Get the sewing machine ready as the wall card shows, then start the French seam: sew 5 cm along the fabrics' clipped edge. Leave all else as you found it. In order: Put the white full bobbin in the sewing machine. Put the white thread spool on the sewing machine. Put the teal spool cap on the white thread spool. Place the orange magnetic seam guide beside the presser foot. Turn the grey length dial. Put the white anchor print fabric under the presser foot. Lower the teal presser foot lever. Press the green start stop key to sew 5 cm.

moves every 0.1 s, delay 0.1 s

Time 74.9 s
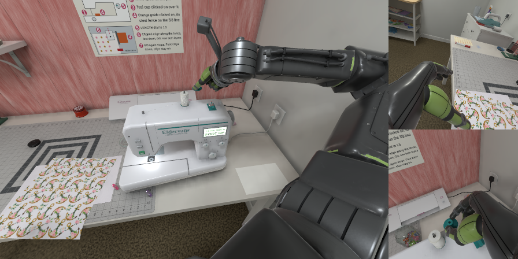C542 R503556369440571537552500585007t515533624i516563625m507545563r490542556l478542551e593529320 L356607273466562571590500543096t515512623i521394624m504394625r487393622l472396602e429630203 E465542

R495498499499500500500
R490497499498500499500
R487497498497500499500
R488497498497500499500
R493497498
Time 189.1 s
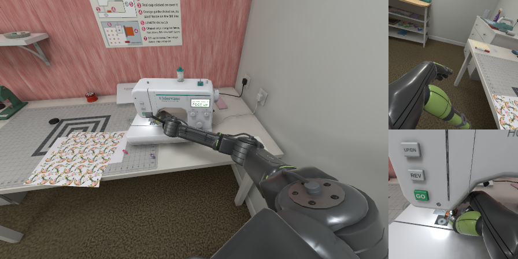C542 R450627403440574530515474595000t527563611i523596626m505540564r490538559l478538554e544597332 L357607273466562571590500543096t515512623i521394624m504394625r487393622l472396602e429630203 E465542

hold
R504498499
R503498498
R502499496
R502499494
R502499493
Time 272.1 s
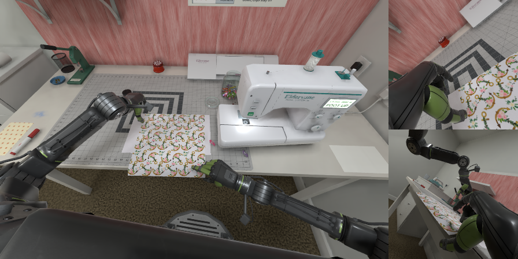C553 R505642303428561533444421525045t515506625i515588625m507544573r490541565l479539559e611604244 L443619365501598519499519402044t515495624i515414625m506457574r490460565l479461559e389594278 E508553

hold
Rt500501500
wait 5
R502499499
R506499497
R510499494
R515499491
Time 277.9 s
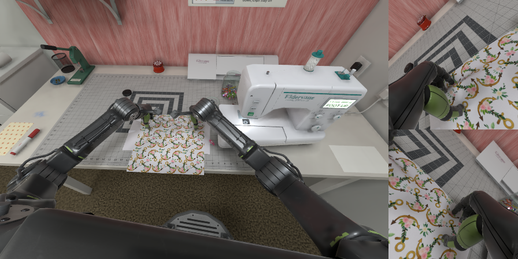C553 R499641365500600499484500599028t515516625i515576626m507543575r490541566l479539559e557604288 L445640368501600500499500400028t514482625i514421626m506457575r490460566l479461559e397600283 E508553

Rt500511500 Lt500489500
R502505498t500512500 Lt500494500
Rt501505499i501492499m500500499 Lt501491497i501512499m500500498r500499499
Rt502514496i502480497m500500497r500500498l500500498 Lt502481494i502523496m500500497r500500497l501499498
Rt503524492i504471493r500500497 Lt503475492i503529494m500500497
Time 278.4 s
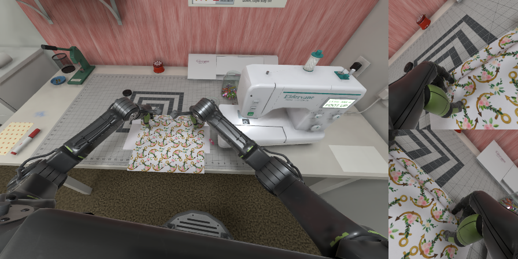C553 R499641365500600499484501599022t514523626i515576626m507543574r490541566l479539559e557604289 L445640368500600499499499400023t515476625i515419625m506457574r490460566l479461559e397600284 E508553

Rt503527491i503476492m500500497l501500497 Lt502481493i503523494m500500497r500500497l501500497
Rt502520493i502484494m500500497r500500497 Lt501487496i502514496m500500497r500500497l501500497
Rm500500497r500500497l501501498 Lt501490497i501510497m500500497r500500497
Rt501514495i501489496m500500497l500500498 Lt500490497m500500497r500500497l500500498
Ri502488495m500500497r500500497l500500498 Lt501489496i501512496m500500497r500500497l500500498
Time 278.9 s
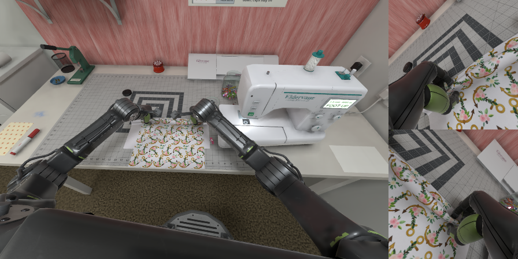C553 R499642365500600498484501599000t516539621i517554621m507543570r490541562l479540556e558604288 L445641368500600499499499400000t517457620i518442622m506457569r490460562l479461555e397600283 E508553

Rt502515495i502487495m500500497l500500498 Lt500488496i501513496m500500497l500500498
Rt502516494i502486494m500500497r500501497l500501498 Lt501487495i502514495m500500497r500499497l500499498
Rt502516494i502485494m500500497l500501498 Lt501486495i502515495m500500497
Rt502517494i503484494r500501498l500501498 Lt501485494m500499498l500499499
Rm500501498 Li502516494m500499498r500499499l500499499
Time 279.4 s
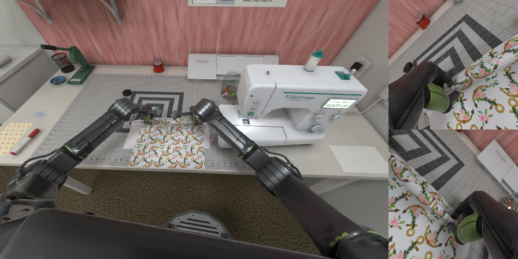C553 R499642365500600499484501599000t515540621i517554622m507543565r490541558l479541553e557604288 L445640368500600499499499400000t517456621i517442623m506456565r490460558l479460552e397600283 E508553

Rt502518493i503483493r499501499l500501499 Lt501484493
Li503517493m500499499r500499499l500499499
Rt502517493i502484493m500501499r499501499 Lr499499499
Rt501516494i501485494r500501499
Rt501514495i499487495 Lr500498499
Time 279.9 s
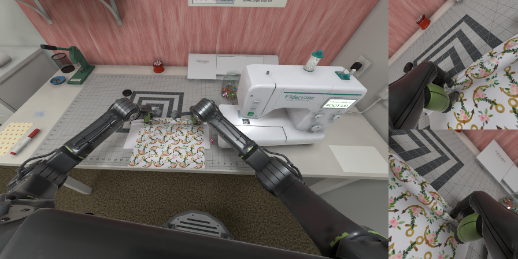C553 R499642365500600499484501599000t516540622i522553623m507545563r490542556l478542551e557604288 L445640368500600499499499400000t517456621i517442623m506455563r490458556l478458551e397600283 E508553

Ri496489495
Rt501512496i498490496
Rt502509497i500492497
Rt503507498i501494498
Rt503506499i501495499
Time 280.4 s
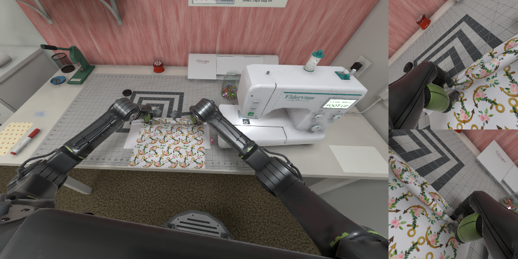C553 R499642365500600499484501599000t514539623i517554624m507545562r490543556l478542551e557604288 L445640368500600499499499400000t517456621i517442623m506455562r490457556l478458551e397600283 E508553

Rt502505499i500497499
Rt503510497i501491497m500500501r500500501
Rt504519492i503482492l501500501
Rt504521491i504480491
Rr500500499
Rt505522491l500500499
Ri504480490
Rm500500499
R502502499t505523490 L500501498
R502500498r500501500 L500499498
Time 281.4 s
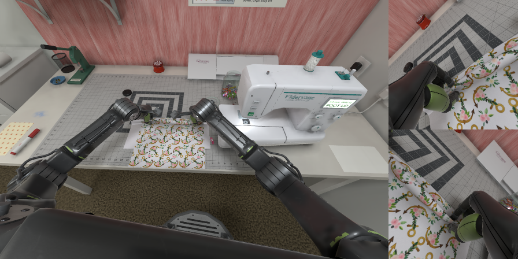C553 R499642365500600499484501599000t513539623i517553624m507545563r490543556l478542551e557604288 L445640368500600499499499400000t517456621i517442623m506455562r490457556l478458551e397600283 E508553

R501495497 L500495497
R499490496501500500500 L500489496t501484493
R498485496 L499485495501500500500
R499484496501500500500 L499483496
R499482495502500500500 L500482496502501500500
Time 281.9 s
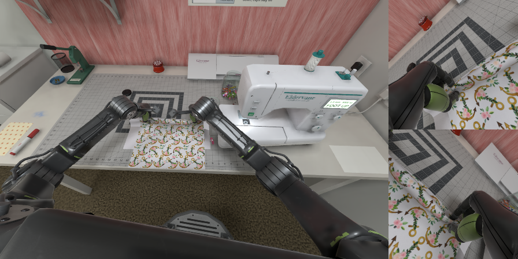C553 R499638363500600500484500599000t513539623i517553624m507545562r490543556l478542551e558604287 L444636366500600500499500400000t517456621i517442624m506455562r490457556l478458551e396598282 E508553

R499481494 L501481496t501484493
R500480493502500500500 L501480495502501501500
R501479491503501501500 L501478495503502500500
R501478490503501501500e506498502 L501478495503503500500i502518492
R500479490503501500500 L501479496503503500500t501483492
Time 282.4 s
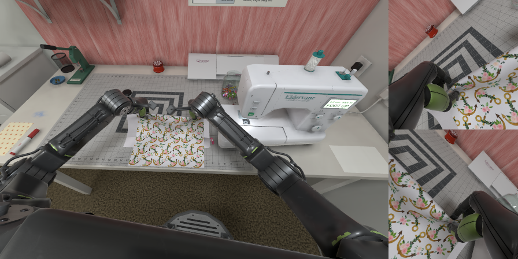C553 R498627360499600504485496599000t513539623i517553624m507545562r490543556l478542551e559603288 L444625364500600504496504400000t517456622i517441624m506455562r490457556l478458551e393595282 E508553

R500479489503502500500 L501479497504504500500
R501480486503503501500 L501479497504506499500
R500480481504505501500 L501479498504509499500
R498479475505507500500 L502478498505512499500
R496478470505508500500 L502477498505514499500
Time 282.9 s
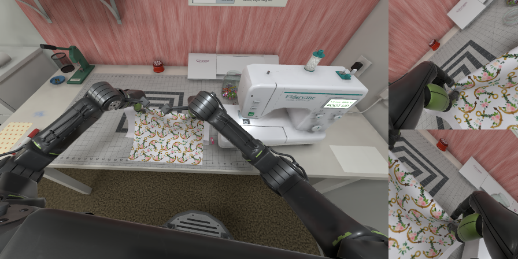C553 R498616352499599512492488599000t513539623i517553624m507545562r490543556l478542551e561603287 L445614363502599511484512402000t517456622i517441624m506455562r490457556l478458551e388591281 E508553

R494478468505510500500e490501500 L501479497505516499500
R491480468505511500500e490492507 L501480498505517498500
R488481468505510499500e490485513 L501481498504517497500
R485482472504507500500e497466527 L501483499504515498500
R488487480503506500500e510437542 L501487499503511498500i503519492
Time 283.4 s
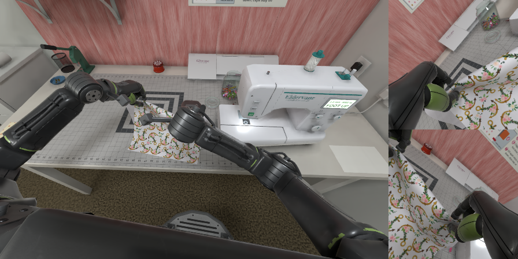C553 R493605336501598522509478597000t513539623i517553624m507545562r490543556l478542551e557602289 L445603363510598519455521413000t517455621i517441624m506455562r490457556l478458551e382583278 E508553

R495492486501506499500e510426540 L501491499502508498500
R498493489500506499500e501434528 L501492499502506499500
R497493490501504500500e494448517 L501493498502506499500
R497494491501503500500e492461510 L501494498501505499500
R499496494500502499500e494478505 L501496499
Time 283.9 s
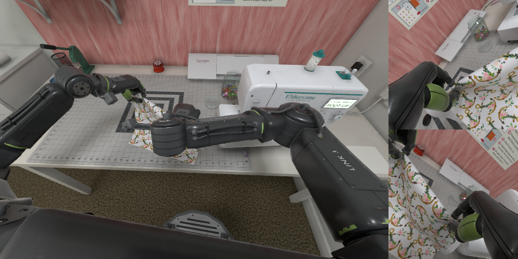C553 R490601329504596526518474595000t513539623i517553624m507545562r490543556l478542551e559569306 L446599363515597521444526421000t518455622i518441624m506455562r490457556l478458551e380580277 E508553

L501498499500501500500
hold
hold
hold
hold
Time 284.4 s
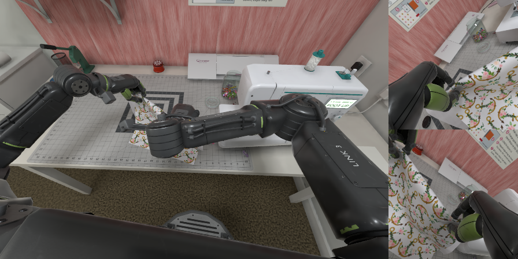C553 R489600329505597526519474595000t513539623i517553624m507545562r490543556l478542551e557564307 L446598363515597520443526422000t518455622i518441624m506455562r490457556l478458551e380579277 E508553

hold
R501499498
hold
hold
hold
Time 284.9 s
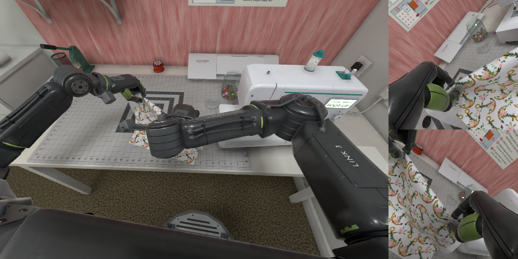C553 R489600328505597526519474595000t513539623i517553624m507545562r490543556l478542551e557564307 L446598363515597520443526422000t518455622i518441624m506455562r490457556l478458551e380579277 E508553

hold
hold
hold
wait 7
B501500492
B502500476
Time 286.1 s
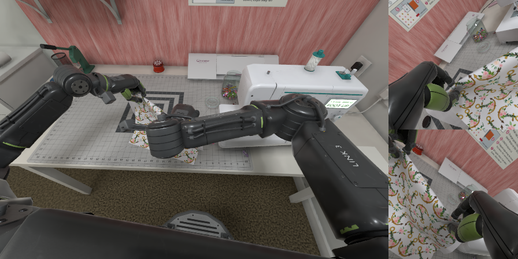C553 R489600328506597526519474595000t513539623i517553624m507545562r490543556l478542551e557564307 L446598363515597520443526422000t518455622i518441624m506455562r490457556l478458551e380579277 E508553

L502499499 B503500458
B504500446
R502499499500500501500 B505500442
R501499499 B504500447
B503500458
